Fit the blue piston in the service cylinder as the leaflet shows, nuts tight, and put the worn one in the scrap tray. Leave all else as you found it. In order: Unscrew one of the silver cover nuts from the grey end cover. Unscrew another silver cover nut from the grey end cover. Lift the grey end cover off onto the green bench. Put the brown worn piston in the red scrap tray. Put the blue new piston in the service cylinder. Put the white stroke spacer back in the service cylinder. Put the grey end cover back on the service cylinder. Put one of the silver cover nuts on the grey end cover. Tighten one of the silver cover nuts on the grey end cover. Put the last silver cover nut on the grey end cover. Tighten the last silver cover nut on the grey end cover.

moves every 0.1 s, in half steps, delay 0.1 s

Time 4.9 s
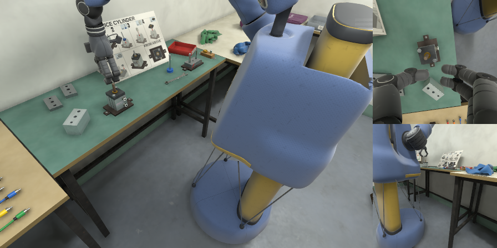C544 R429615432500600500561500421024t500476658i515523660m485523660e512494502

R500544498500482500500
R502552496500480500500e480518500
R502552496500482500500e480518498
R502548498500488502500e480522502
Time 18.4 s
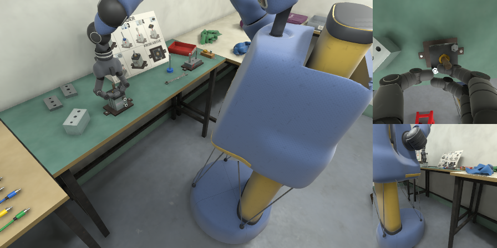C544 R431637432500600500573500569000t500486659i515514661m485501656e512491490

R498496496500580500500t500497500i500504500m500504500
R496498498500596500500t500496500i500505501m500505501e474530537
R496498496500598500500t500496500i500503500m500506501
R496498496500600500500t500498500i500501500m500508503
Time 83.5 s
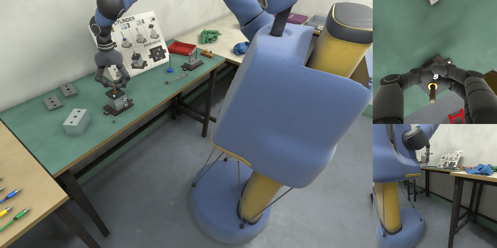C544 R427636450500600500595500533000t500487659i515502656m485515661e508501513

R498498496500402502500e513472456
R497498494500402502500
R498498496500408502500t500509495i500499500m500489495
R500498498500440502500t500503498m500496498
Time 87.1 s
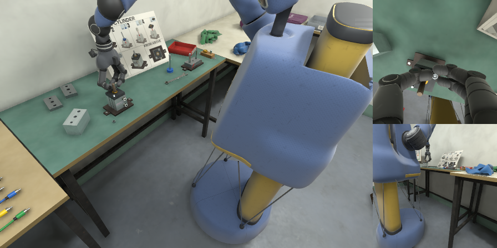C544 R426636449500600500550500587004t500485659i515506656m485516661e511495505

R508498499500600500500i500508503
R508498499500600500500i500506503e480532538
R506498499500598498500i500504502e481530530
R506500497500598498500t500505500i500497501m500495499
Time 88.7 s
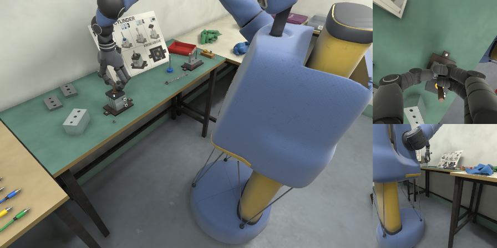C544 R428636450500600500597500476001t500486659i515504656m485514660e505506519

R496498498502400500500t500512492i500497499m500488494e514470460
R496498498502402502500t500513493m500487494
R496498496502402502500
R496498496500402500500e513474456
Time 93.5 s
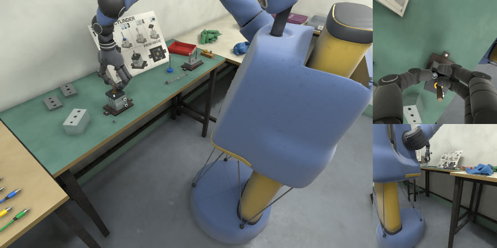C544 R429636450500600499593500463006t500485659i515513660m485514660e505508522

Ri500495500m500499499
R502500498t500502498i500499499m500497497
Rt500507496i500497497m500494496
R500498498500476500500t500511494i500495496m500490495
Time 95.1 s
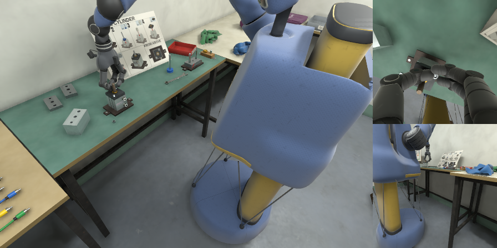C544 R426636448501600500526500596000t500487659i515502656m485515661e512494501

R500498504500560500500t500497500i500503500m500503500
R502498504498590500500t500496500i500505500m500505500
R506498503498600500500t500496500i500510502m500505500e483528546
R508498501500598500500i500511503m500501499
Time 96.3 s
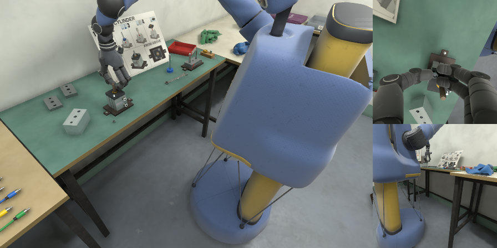C544 R429636450500600499587500451005t500485659i515513660m485514660e504509522

Ri500495500m500500499
Rt500503498i500500499m500498498
R498498498500478498500t500508497i500498498m500494497
R498498500500438500500t500511494i500495495m500490495
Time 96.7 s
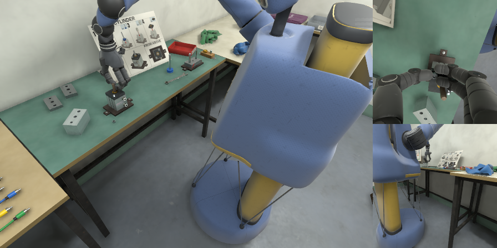C544 R429636450500600500586501449004t500484658i515508660m485513660e504509522

R496498498500410500500t500512494i500494496m500489494
R496498498502404500500i500495497m500487494e512472464
R496498498502402500500t500512493
R496498496500402500500i500498500
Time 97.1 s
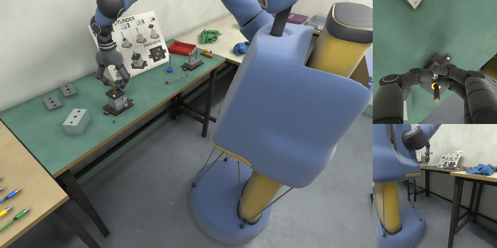C544 R428636450500600500600500505000t500486658i515503655m485514661e506504517

R496498496500404502500t500512493m500486493e514472462
R498498496500402502500
R498498496502402502500
R497500494500402500500
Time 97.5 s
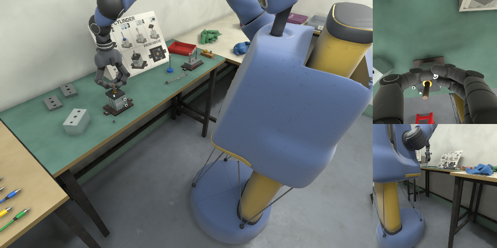C544 R427636449500600500570500572000t500487659i515502655m485514661e510497508

R498498496500424500500t500506497m500492497e510482463
R498498498500460502500t500499500m500499500
R500498500500508502500t500498500i500502500m500501500
R500498504500560500500t500497500i500503500m500503500
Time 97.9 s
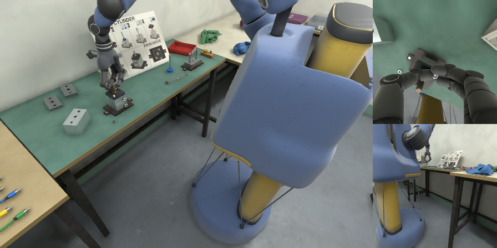C544 R426636448500600500522500598000t500486659i515502656m485514662e512493500

R503498506500592500500t500496500i500505500m500505500
R504498504500600500500t500496500i500510502m500505500e483530546
R508498501500598500500i500511503m500501499
R508498499500596500500i500509503
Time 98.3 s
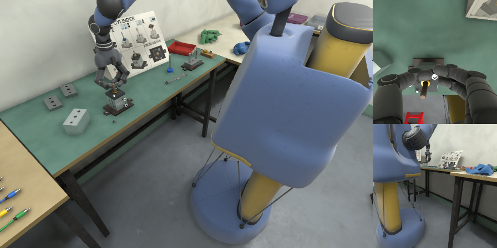C544 R427636450500600500573500568008t500482659i515507656m485518662e510498509

R508498499500600500500i500506503e482532536
R508500497500600500500m500499499e481530528
R506500495500598500500t500507499i500497501m500494499e481532528
R508502495500596500500t500506499
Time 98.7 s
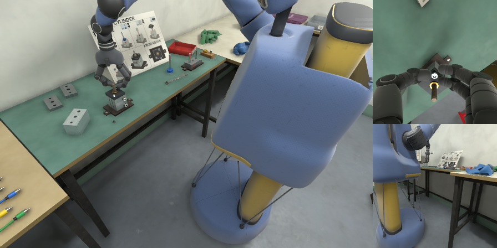C544 R428635450500600500600500499013t500481659i515516660m485518661e506504518

R506500495502574500500t500505500i500495501m500495500
R504500498502536498500t500499500i500495500m500495500
Ri500495500m500499499
R502498498500500500500t500502498i500499499m500497498
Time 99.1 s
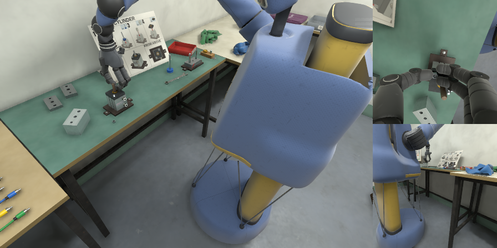C544 R429636450500600500586500449005t500485660i515511660m485513661e504509522

Rt500507496i500497498m500495497
Rt500512494i500494496m500491495
R500498498500478500500t500512492i500493495m500489494
R498498498500438500500t500513493i500494497m500488494e508482481
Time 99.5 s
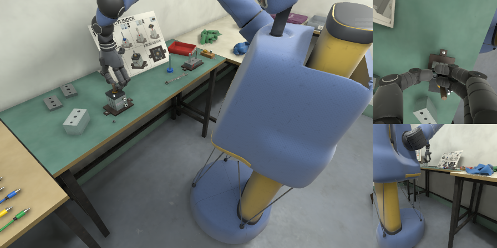C544 R429636450500600500586500448003t500485659i515507658m485513661e504510522

R498498498500410500500m500487493
R496498498502402500500
R496498498502400500500t500512492e512470462
R496498496500402502500
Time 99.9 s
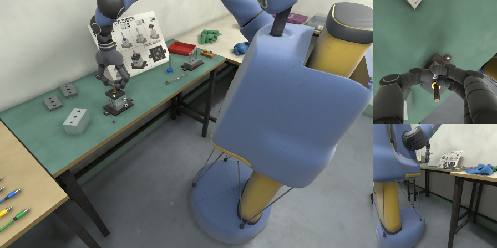C544 R428636450501600500600499505000t500486659i515501655m485514661e506504517

R498498496500402502500
R498498496502402502500t500513492i500498500m500485493e515472456
R496498496502402500500
R497498494500404500500
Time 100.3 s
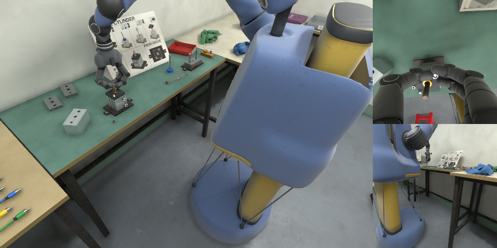C544 R427636449500600500569500572000t500486659i515501656m485514661e509497508

R498498496500424502500t500506496i500500499m500492496e512480464
R498498500500460502500t500499500i500501500m500499500
R498498502500508500500t500499500m500501500
R500498504500560500500t500497500i500503500m500503500
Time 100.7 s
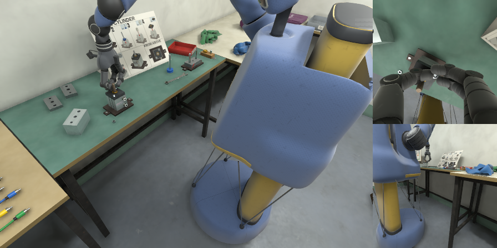C544 R426636448500600500522500597000t500486660i515501656m485514662e512493501

R504498504498590500500t500496500i500504500m500504500
R506496501498598502500t500494500i500510501m500505500e483528544
R506498501500598500500t500497499i500511503m500501499
R508498499500598500500t500499499i500510503
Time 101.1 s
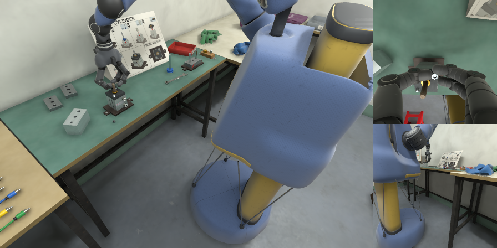C544 R427635450500600499573501569007t500482660i515505656m485518662e510498510

R506498499500598500500i500507503e482534534
R508500499500600498500m500499499
R508500497500598498500t500507500i500497501m500494499
R508500495502598500500t500506500i500496501e479534524
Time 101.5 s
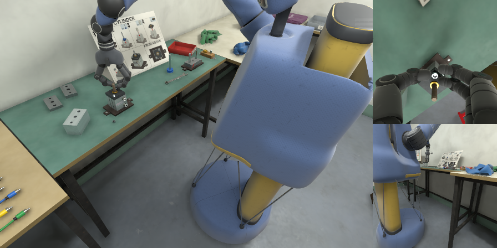C544 R428635450500600499600500500013t500481659i515516659m485518661e506505519

R506500495502576500500t500505500m500495500e483524512
R504500496500538500500t500499499i500495500m500499500
Rt500499499i500495500m500500499
Rt500501499i500500499m500499499
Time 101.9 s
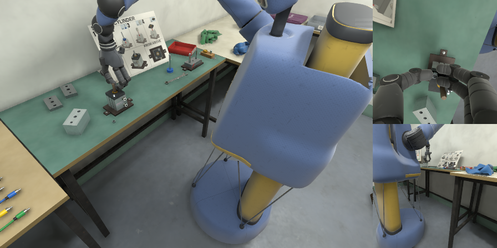C544 R429636450500600500586500448006t500485659i515511660m485514661e504510523

Rt500505498i500498498m500495498
R498498498502476500500t500510495i500496496m500492496
R496498498502436500500t500512493i500493496m500489495e508480477
R496498498500412500500m500489494
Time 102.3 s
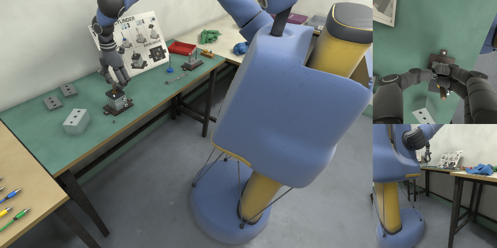C544 R429636450500600500589500455003t500485659i515508658m485514660e504509522

R496498498500404500500t500511494i500496499m500487494e513472468
R496498496502402500500i500497499
R496498496502402500500
R498498496500402500500t500511493m500486493
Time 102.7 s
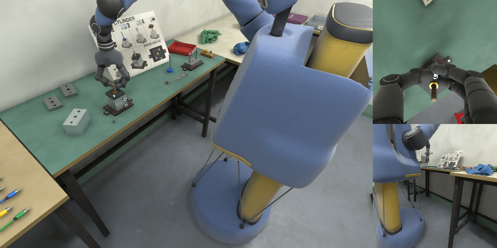C544 R427636450500600500597500523000t500487658i515502656m485515661e507502515

R498498496500404502500e516472460
R497498494500402502500
R497498494500402502500
R498498496500424500500t500506497i500499500m500492497
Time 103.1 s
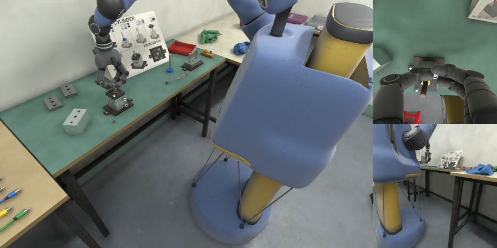C544 R427636449500600500555500584000t500487659i515502655m485515661e510496506

R500498498500462500500t500499500i500499500m500499500
R500496502500510502500t500498500i500502500m500501500
R502496504500560502500t500497500i500503500m500503500e491514527
R504498504500590500500t500496500i500505500m500505500
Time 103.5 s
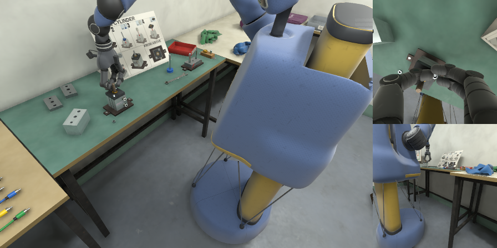C544 R426635449500600500528500596000t500486659i515502656m485514661e512494503

R504498502500598500500t500496500i500510502m500505500
R506498501500600500500i500510503m500501499e480532542
R508498499500598500500i500509503m500499499
R508498499500600500500i500506503e482532536
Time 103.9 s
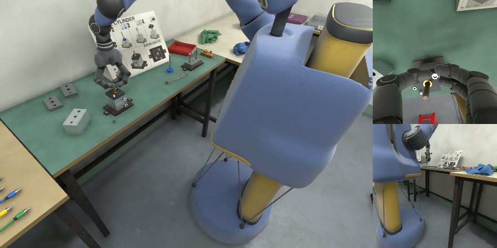C544 R427635450500600500584500554011t500481659i515510657m485519661e509499512

R508500499500598500500e481532530
R506500497500600500500t500507499i500497501m500494499e481534530
R508502495500600500500t500506500
R506502495500576500500t500506500i500495500m500495500
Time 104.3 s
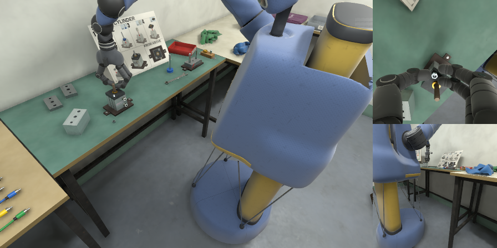C544 R428635450500600500598500481012t500482659i515515660m485517660e505506520

R504500496500534498500t500499500i500495500m500495500
R502498496i500495500m500500499
R502498498502500500500t500501499i500501500m500499499
R500498498t500506497i500498499m500496498
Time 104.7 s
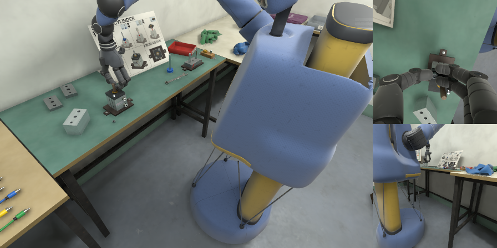C544 R429636450500600500586500449004t500484659i515509660m485513661e503510523

Rt500510494i500496496m500492496
R500498498500482500500t500511494i500493496m500491496
R498498498500448500500t500509494i500496497e506484485
R498498498500426500500t500509495i500498500m500491496
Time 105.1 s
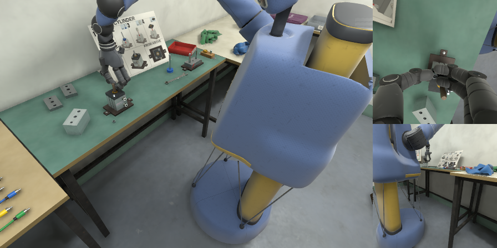C544 R429636450500600500588500453002t500486659i515506657m485513660e504509522

R498498498500420500500t500508495i500501501m500492496
R498498498502436500500t500504497i500500501m500496498
R500498498502466500500t500500499i500500499m500499500e504488483
R502498498500500502500t500499500i500501499m500501500
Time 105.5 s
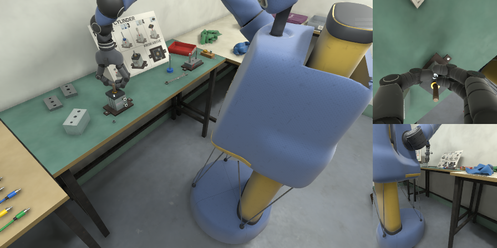C544 R428636450501600500600499505001t500486659i515504657m485514661e506505518

R504498498500532502500t500497500i500503499m500503500
R504498500500550500500t500496500i500505500m500505500
R504498498500556500500t500495500e490520517
R504500496500556500500t500507499i500500504m500494499
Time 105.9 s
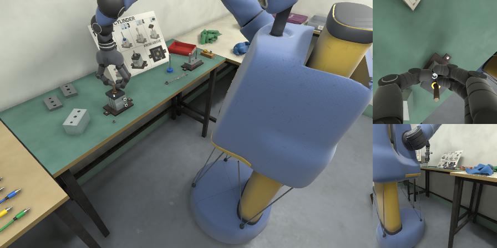C544 R428635450500600500599500487006t500483659i515507656m485516661e505506520

R505500493500556500500t500507499i500500504m500494499
R504500496500542500500t500507500i500499503
R504500498500520500500t500502499i500501501m500499499
Rt500504497i500499499m500497498
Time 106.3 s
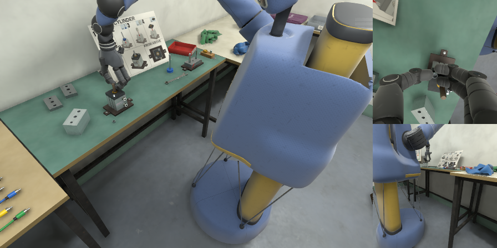C544 R429635450500600500587500450003t500485660i515508660m485514661e503510523

Rt500506496i500498498m500496497
Rt500507496i500497498m500495498
R502498498500480500500e503492488
R500498498502446500500t500506496m500496498
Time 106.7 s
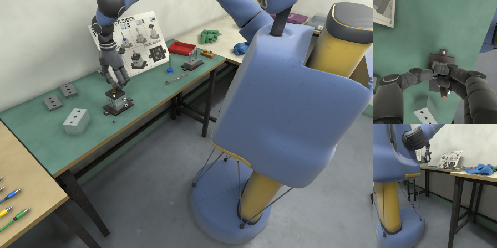C544 R429636450500600500587500450002t500485659i515506658m485514660e503510523

R498498498502424500500
R498498498500416500500
R498498498500414500500i500501500e511474471
R498498500502414500500t500505497
